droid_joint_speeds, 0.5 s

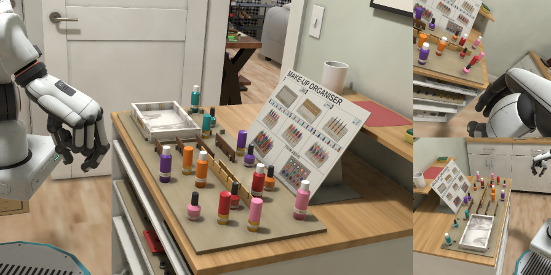R joints 59 -7 115 19 68 -94, 398 -321 191, 0 0 -100, 100 0 0, 24, tips 29 44 177, 30 89 178, 5 89 178, -14 57 97, -30 55 86. Torso joints 391. Camera 702 -1221 668, -3 92 -40, 99 7 8

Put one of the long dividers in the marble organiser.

[0.00, -0.01, 0.00, -0.01, 0.01, 0.00, 0.82, 0.000, 0.000, 0.000, 0.000, 0.000, 0.000, 0.000, 0.000, 0.000, 0.000, 0.000, 0.000, 0.000, 0.000, 0.000, -0.046]
